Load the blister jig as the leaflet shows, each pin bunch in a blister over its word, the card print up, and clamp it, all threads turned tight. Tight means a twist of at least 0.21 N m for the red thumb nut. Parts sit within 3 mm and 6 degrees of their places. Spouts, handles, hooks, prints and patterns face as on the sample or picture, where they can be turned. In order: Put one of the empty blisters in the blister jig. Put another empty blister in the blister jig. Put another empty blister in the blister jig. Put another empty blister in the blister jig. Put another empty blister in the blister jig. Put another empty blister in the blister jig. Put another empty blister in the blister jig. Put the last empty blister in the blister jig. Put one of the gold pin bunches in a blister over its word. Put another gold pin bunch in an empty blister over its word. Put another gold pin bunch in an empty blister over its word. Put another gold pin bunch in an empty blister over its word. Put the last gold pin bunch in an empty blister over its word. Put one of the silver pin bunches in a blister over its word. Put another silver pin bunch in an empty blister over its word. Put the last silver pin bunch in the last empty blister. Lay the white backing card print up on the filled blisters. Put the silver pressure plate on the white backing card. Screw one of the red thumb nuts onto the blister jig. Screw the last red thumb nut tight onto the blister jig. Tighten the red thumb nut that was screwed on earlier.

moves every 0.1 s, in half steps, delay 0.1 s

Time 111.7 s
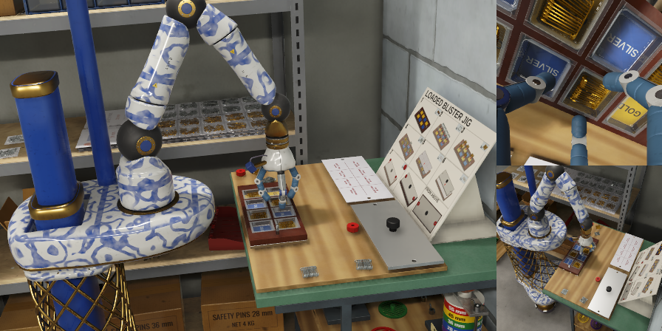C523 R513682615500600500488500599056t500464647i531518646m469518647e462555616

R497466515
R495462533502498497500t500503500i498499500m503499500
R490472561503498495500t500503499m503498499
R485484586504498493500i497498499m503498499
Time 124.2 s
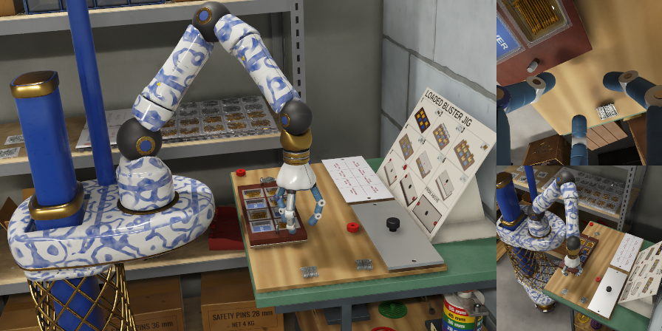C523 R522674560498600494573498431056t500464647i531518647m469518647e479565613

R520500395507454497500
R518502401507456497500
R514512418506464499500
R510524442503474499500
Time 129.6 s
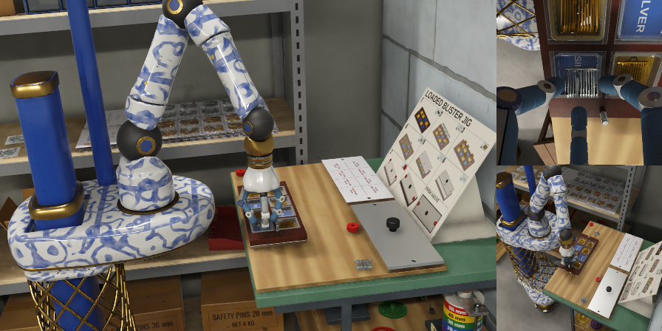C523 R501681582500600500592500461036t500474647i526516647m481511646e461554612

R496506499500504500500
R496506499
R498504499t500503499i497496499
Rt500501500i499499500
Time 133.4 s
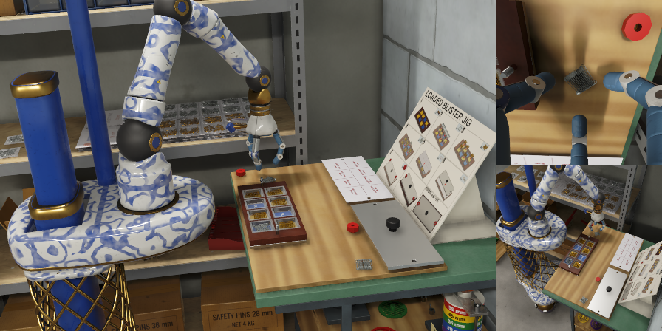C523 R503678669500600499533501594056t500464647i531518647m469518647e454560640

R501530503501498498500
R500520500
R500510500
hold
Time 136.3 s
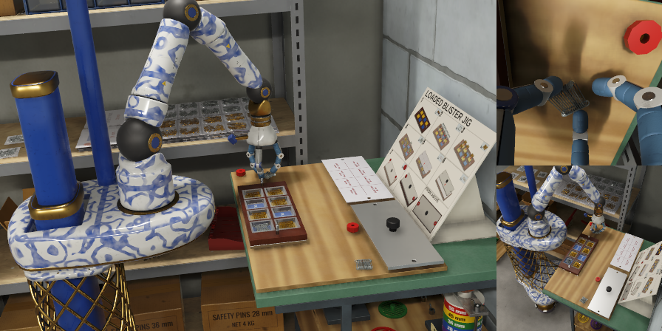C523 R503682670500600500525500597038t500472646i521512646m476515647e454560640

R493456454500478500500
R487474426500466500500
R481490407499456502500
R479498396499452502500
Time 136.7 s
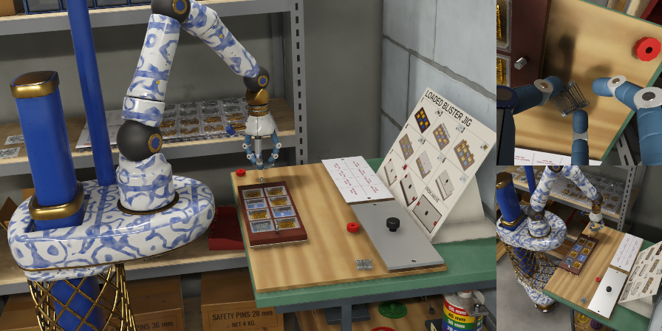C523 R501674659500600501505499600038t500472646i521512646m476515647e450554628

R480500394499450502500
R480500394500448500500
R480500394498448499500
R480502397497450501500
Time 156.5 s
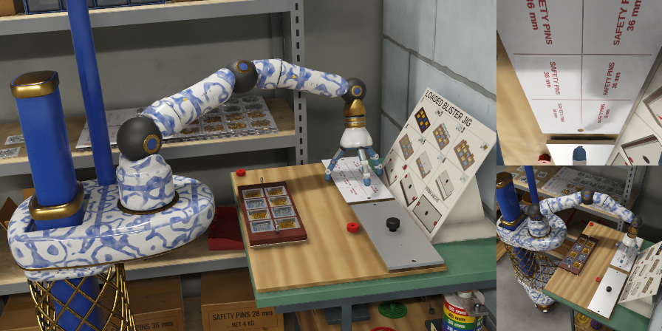C523 R570687650503597476592488463142t500411643i578545642m422545642e490608654

Ri490494504m510494504
Rt500499500i499499501m501499501
Ri501500500
R503500499i502499500m497502499
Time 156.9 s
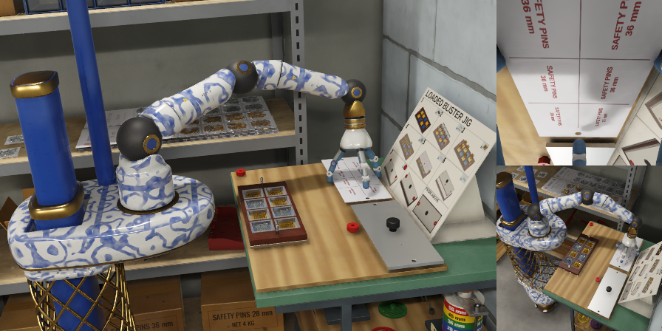C523 R571688650503597476592489463142t500416645i573543645m429541646e491608653

Rt500504502i497497502m504498502
Ri496497502m504498502
R500498500
R500498500m502499501
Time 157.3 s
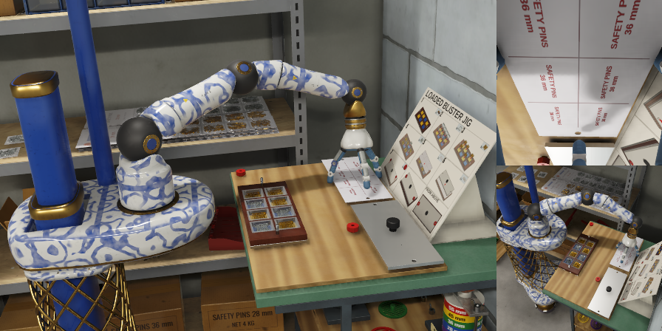C523 R571688650503597476592488463142t500416646i573542645m430540647e491608653

R500494500i497497502
R500488500
R498476499
R498464499
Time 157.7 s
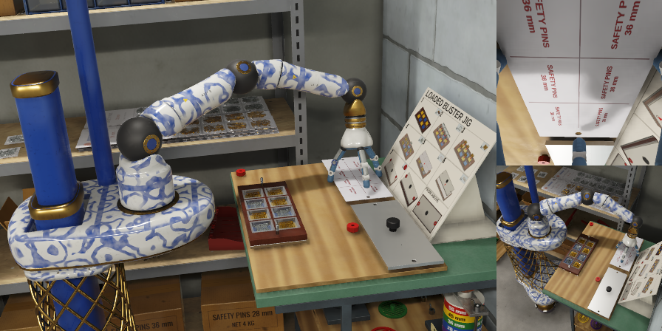C523 R571686650503597476592488463142t500417646i572543645m431540647e490607653

R495452497
R491446492
R478448483e473460508
R465456474
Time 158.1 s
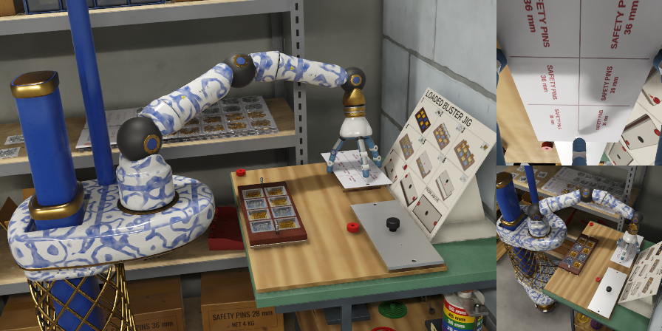C523 R569676649503597476592488463142t500417646i572543645m432540647e487600653

R451472462
R440486452
R431496448
R428498446
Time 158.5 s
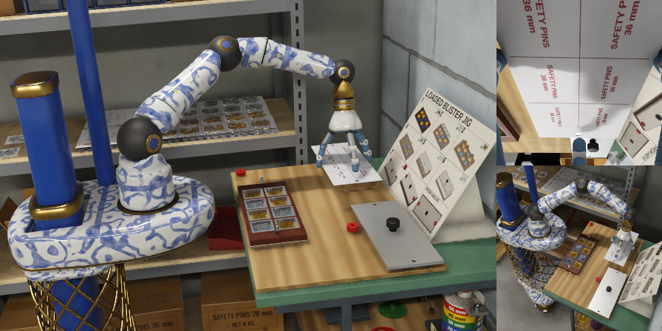C523 R558671640503597477592488463142t500417646i572543645m432540647e476587655

R427498443
R429500445e453456497
R429500445
R427500443
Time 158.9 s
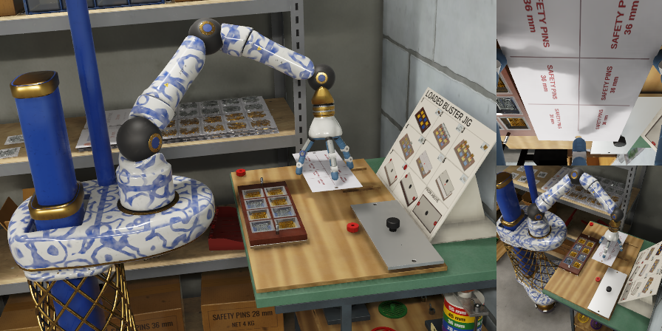C523 R543671628503597477592488463142t500417646i572543645m432540647e466576654

R427498443
R429498445
R429498445
R430498443
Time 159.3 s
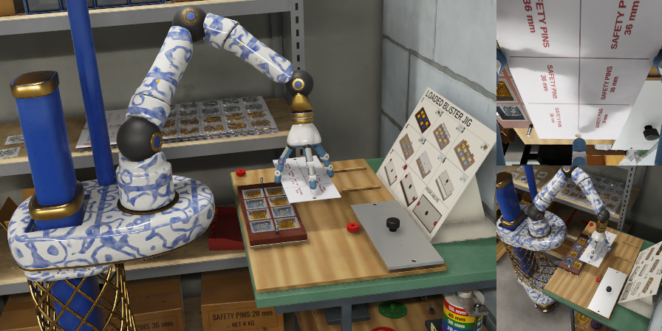C523 R528671616503597477592488463142t500417646i572543645m432540647e458567648

R434500448e467470478
R438502453e470476480
R448506460
R456508465
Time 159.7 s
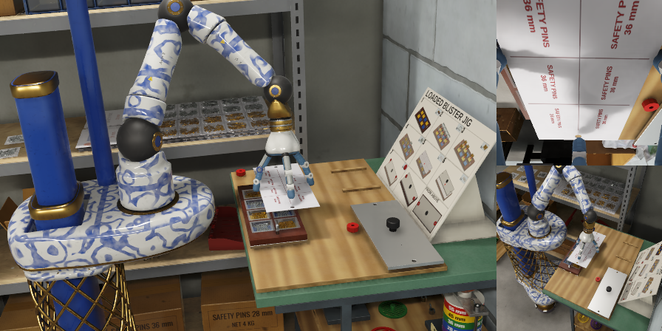C523 R514671606503597477592488463142t500417646i572543645m432540647e451561643

R467508473
R478508483
R486506488
R490504493
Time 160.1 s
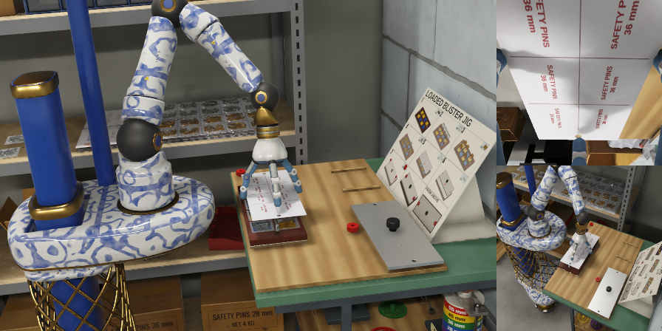C523 R508673600503597476592488463142t500417646i572543645m432540647e450559640

hold
hold
hold
hold
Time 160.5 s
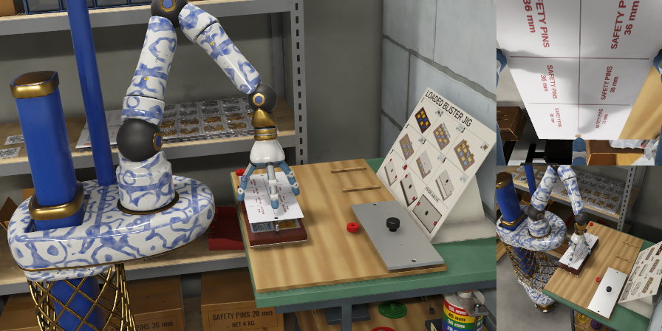C523 R507674600503597476592488462142t500417646i572543645m432540647e450559640

R500502500500498500500
R502504501
R501506503
R499510502
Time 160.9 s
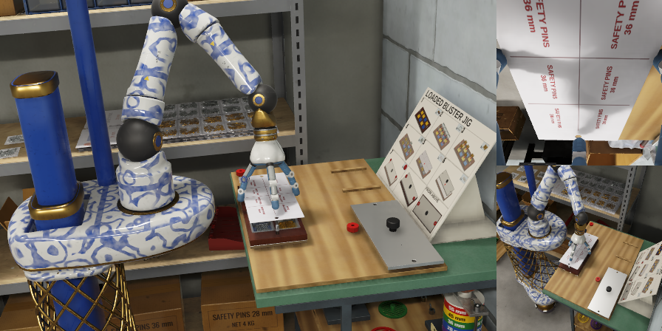C523 R507674600503597476592488463142t500417646i572543645m432540647e450559640

R500514500i496496502
R500514500
R500514500
R500514500
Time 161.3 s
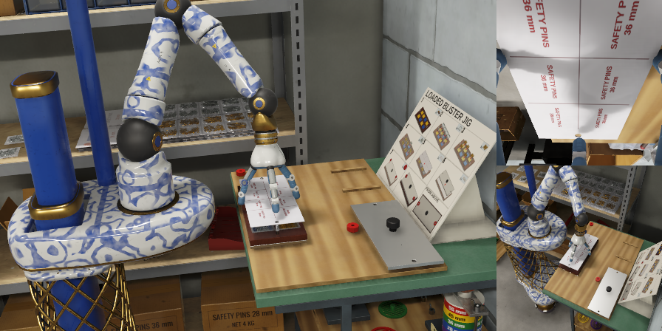C523 R507677600503597476592488463142t500417646i572542646m432540647e453560641

R500512500
R500510500
R498508499
R501506498
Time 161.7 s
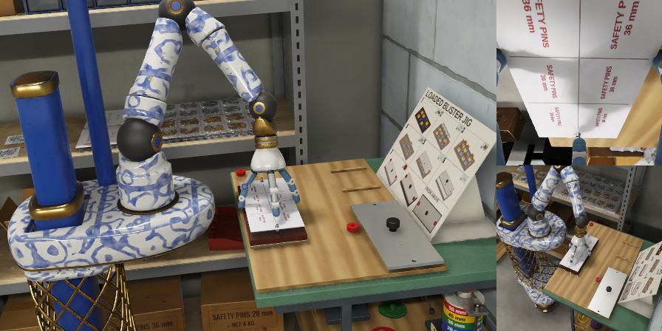C523 R507680600503597476592488463142t500416646i572542646m432540647e454561641

hold
R502502501
R498502503
R497502501
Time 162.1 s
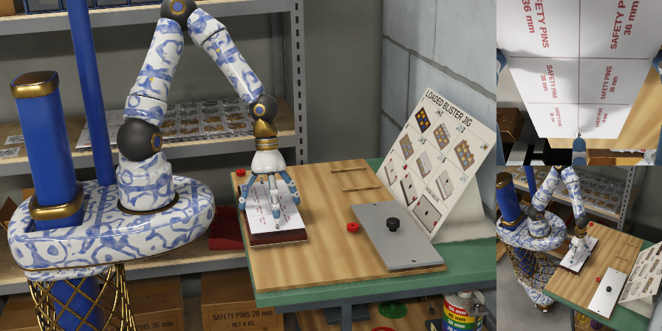C523 R507681600503597476592488463142t500416646i572542646m432540647e455561642

R497500498
R499500497
R501502498
R501504498
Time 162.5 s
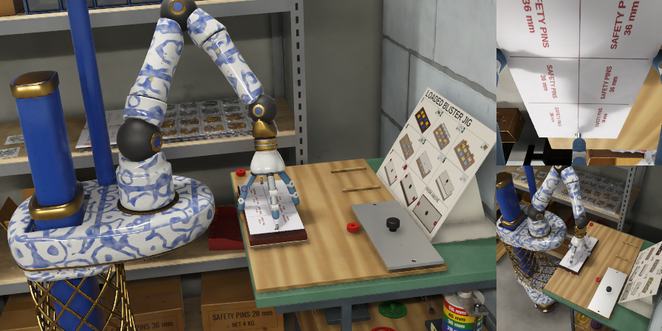C523 R507681600503597476592488463142t500416646i572542646m432540647e455561641

R502504501t500502501i498497501
Rt500501500i499499500
Rt500499500i501500500m499500500
Rt500499499i501501499m499501499
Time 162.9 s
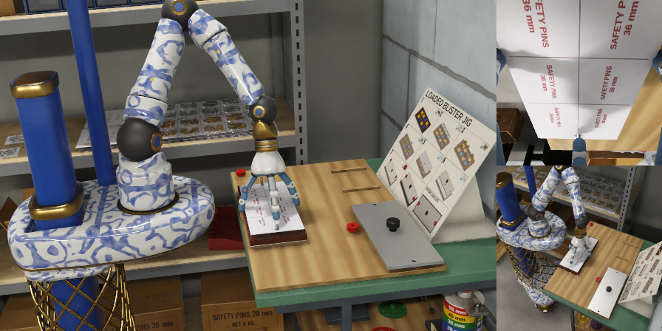C523 R507682600503597476592488463142t500416645i572543645m431540647e456562642

Rt500498499i502501499m498501499
Rt500497498i502501498m497502498
Rt500495497i505502497m494504497
Ri503501498m494503497
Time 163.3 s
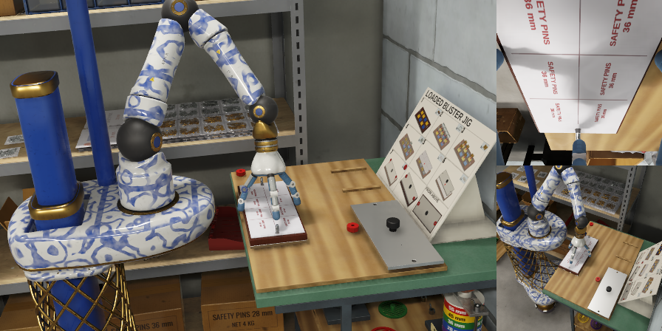C523 R507682600503597476592488463142t500412643i575544643m428542646e456562642

Rt500498499m495503497
hold
Rt500501500
hold
hold
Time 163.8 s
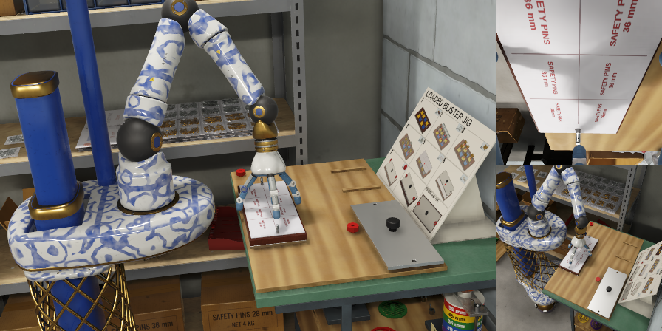C523 R507682600503597476592488463142t500411642i577545642m423544643e456562642

hold
R500492500
R501484498t500502502i500499501m502499502
R511474495t500508504i495496504m507496504
R527468492502500501500t500511504i491494504m511494504
R553474483504500501500t500510502i490494503m512493502
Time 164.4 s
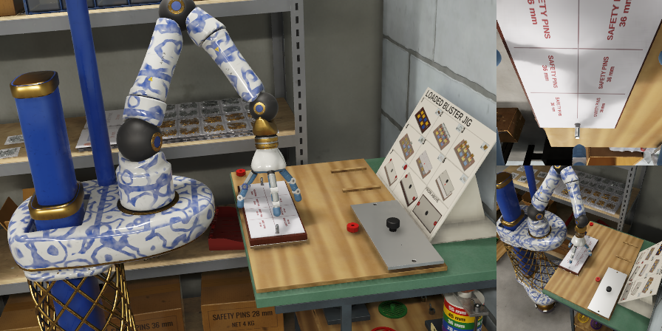C523 R508678599503597476592488463142t500416645i575543644m427542645e454560640

R575484476507500500500t500506501i492495502m509494501
R591494470509500501500i491495501m510494500e573526482
R596498469509500501500t500502500i489494500m510494500e581534480
R597500467510500500500t500506500i490495500m510495500e581538473
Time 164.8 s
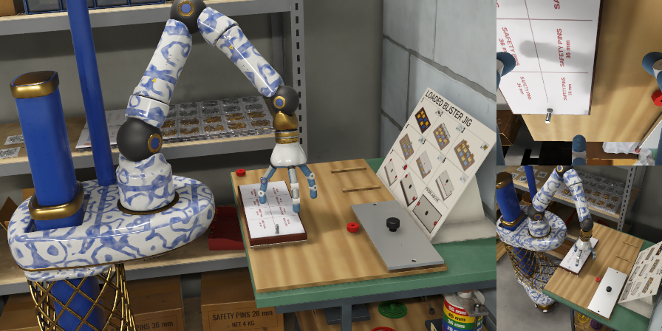C523 R525674594502598481592491463128t500424647i562536647m441534647e468565636

R598500465510500500500t500510500i491495500m510494500
R600500466510500500500t500510500i490494500m510494500
R599500468510500500500t500509500i490494500m510494500
R597500467510500500500t500508500i490494500m510494500
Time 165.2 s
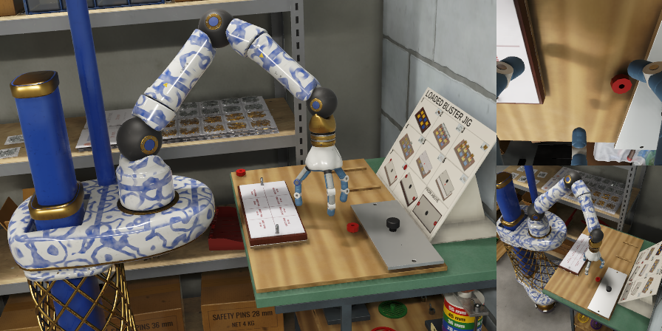C523 R546674588500599488592495462102t500435647i550529647m453527647e485575629

R597500467510500500500t500509500i490494500m510494500
R599500468511502498500t500509500i490494500m510494500
R596502469509502497500t500510500i490494500m510494500
R587504472508500498500t500509500i490494500m505498500
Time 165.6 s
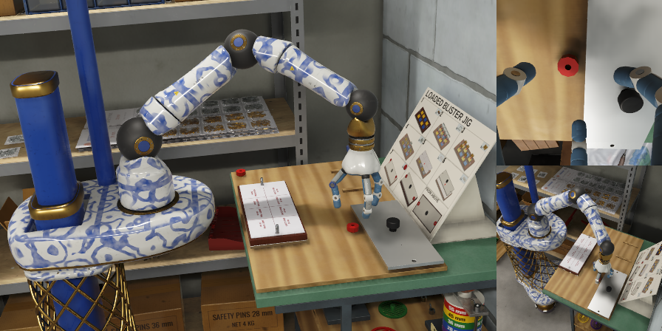C523 R567674581499600496592499461077t500446647i538522647m465520647e499588616

R572506476508500498500t500510500i495497500m504498500
R547508484t500512500i496498500
R524508492t500512500
R510504500t500502499i495497499m504497499
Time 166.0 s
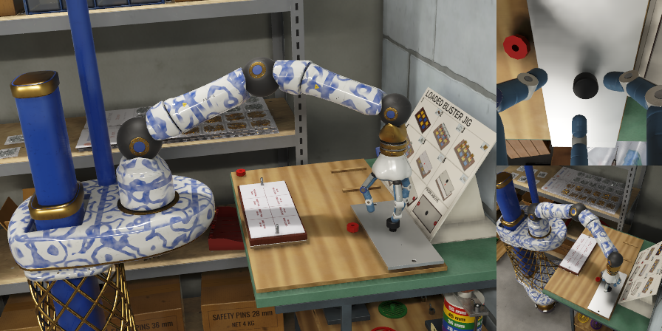C523 R579676577499600500592501461058t500460647i531518647m470518647e506599606

Rt500500499
Rt500502500i499499500m501499500
Rt500505500i499499500m502499500
Rt500506499i497499499m503499499
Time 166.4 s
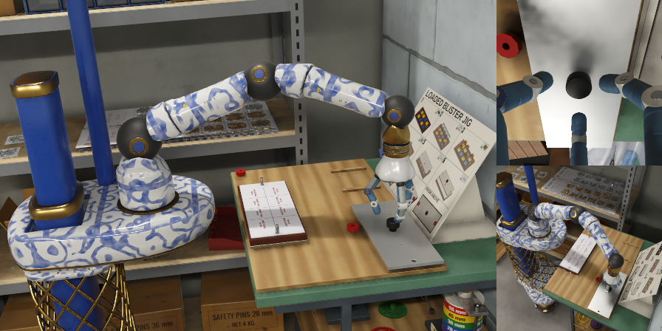C523 R580676577500600500592500461051t500463646i528516646m472516646e506599606

R500504500t500502500i502501500m498501500
R500506500
R500510500t500499501
R500514500
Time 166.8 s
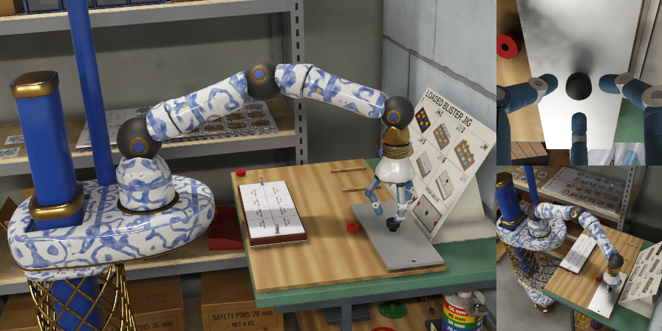C523 R580677577500600500592500461050t500466646i529516646m471516646e506600606

R500518500
R500518500e506514506
R500514500
R500510500t500503500i498499500m502499500
